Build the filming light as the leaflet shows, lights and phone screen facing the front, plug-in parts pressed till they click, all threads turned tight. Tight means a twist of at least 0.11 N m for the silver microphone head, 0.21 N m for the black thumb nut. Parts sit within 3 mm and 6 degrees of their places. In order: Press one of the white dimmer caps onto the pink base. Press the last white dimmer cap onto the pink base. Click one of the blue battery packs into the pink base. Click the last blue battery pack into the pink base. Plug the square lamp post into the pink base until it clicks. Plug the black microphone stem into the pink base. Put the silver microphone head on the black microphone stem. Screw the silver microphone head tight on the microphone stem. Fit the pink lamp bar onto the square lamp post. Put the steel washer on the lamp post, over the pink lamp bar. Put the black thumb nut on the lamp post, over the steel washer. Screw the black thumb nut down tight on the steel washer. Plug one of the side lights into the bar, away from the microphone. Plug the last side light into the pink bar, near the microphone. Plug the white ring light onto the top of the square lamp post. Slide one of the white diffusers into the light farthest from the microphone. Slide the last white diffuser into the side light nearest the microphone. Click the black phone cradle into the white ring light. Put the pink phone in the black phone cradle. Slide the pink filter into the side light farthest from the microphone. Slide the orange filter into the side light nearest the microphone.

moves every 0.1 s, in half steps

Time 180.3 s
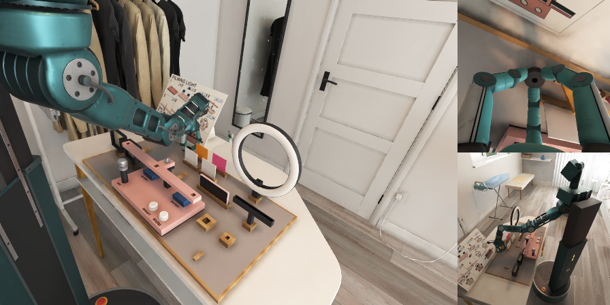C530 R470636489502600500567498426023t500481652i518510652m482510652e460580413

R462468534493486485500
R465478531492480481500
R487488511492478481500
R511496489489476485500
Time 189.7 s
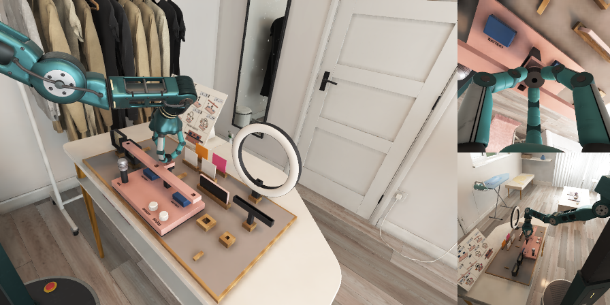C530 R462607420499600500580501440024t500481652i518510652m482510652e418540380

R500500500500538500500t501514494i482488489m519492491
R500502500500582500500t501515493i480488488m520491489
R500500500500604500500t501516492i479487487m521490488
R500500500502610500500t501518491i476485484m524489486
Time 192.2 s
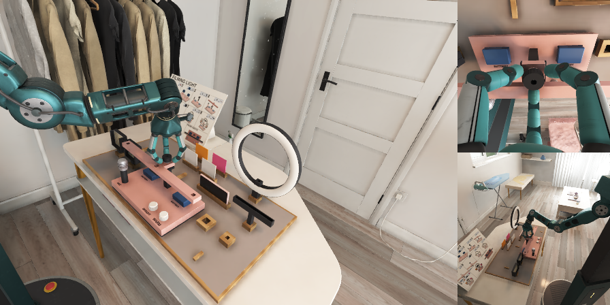C530 R462608420501600500539499408035t500475653i522513653m478513653e409551375

R502498500500398502500
R500498500500466500500t500502499i497499499m502499499
R500500500500552500500t500507497i491495496m509495496
R500500498500600500500t500511495i487493493m514492493
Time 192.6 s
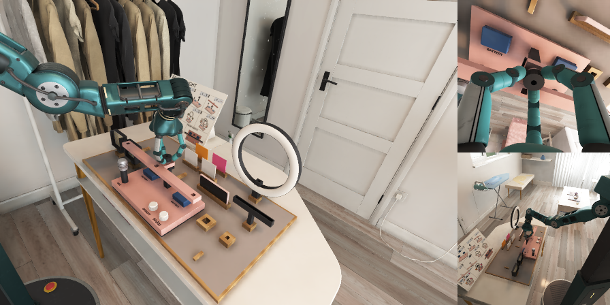C530 R462609420500600499559499419026t500479652i517510652m481511652e413547377

R498498498500612500500t500513494i484491491m517490491
R498498498500612500500t500516492i482489489m519489489
R498498500500610498500t500513494i485491491m516491491
R498498500500610498500t500505498i494496497m507496497
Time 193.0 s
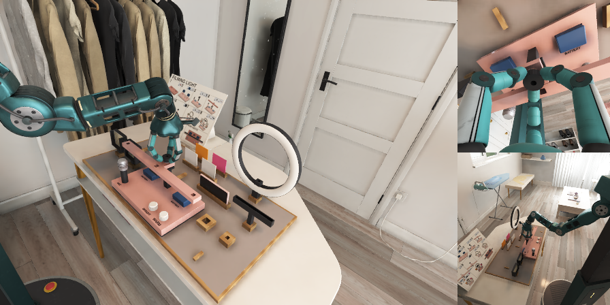C530 R463609420499600499479499402023t500480652i516509651m482510652e401558373

R498498500500604498500t500499500i501500500m499500500
R498498500500536498500t500498500i501501500
R498498500500448498500t500498500i502501500m499501500
R500500500500400498500t500498500m498501500
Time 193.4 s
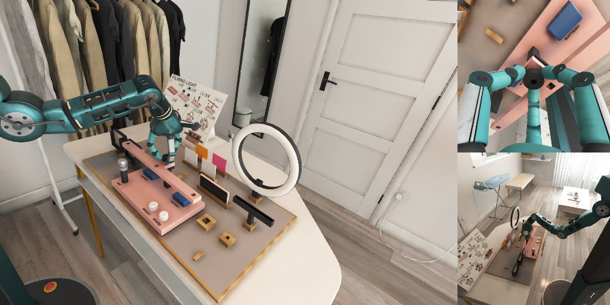C530 R462608420499600500456499410028t500477652i519511652m481511652e398560372

R502500500500390500500t500498500i502501500m497502500
R502500500500390500500m498501500
R502498500500390500500t500501500i500500501m501500500
R500498500500388500500t500504500i497498500m503498500
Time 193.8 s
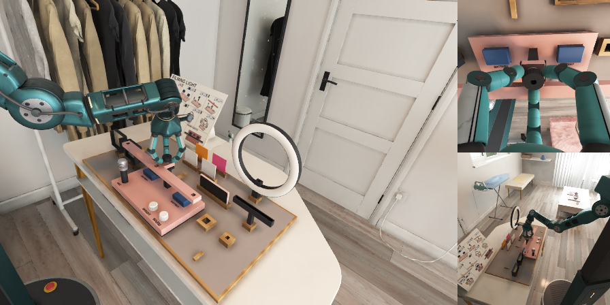C530 R462609420501600499537499407032t500476652i521512652m479512652e409551375

R500498500500396502500
R500498502502466502500t500501500i498499499m501500500
R500500500500552500500t500507497i489494495m510494496
R498500498500600500500t500515493i481489489m520489489
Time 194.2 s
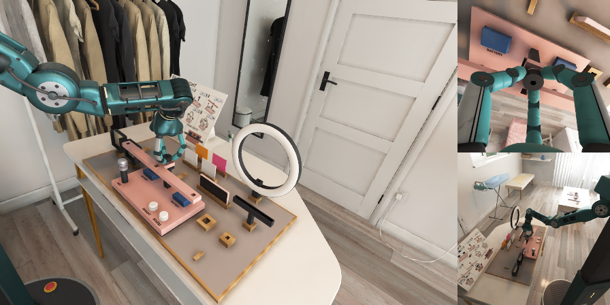C530 R463609420500600499558499419025t500479652i517510651m481511652e413547377

R498498498500610500500t500520489i475486484m526485483
R498498500500612500500t500519490m524486484
R498498500500612498500t500516492i480489488m520489488
R496498502500612498500t500506497i492495496m509495496
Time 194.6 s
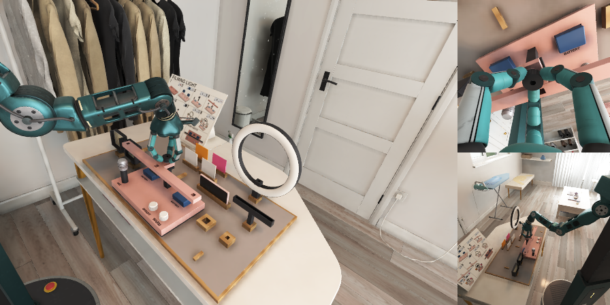C530 R463609420499600499479499402023t500480651i516509651m483510651e401558373

R498498502502606498500t500499500i501500500m500500501
R498498502502536498500t500499500i501501500m499501500
R498498502500448498500t500498500i501501500m499501500
R500500502500402498500t500498500i501501500m498501500
